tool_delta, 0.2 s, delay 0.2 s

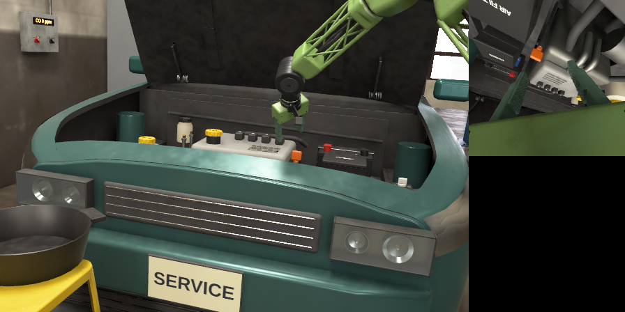R 205 274 1455, 13 83 54, -86 37 -36, 74. Base. Camera 1193, 2 24 97, 100 -6 0

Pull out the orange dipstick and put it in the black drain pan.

R501482551505494559500 B500500500
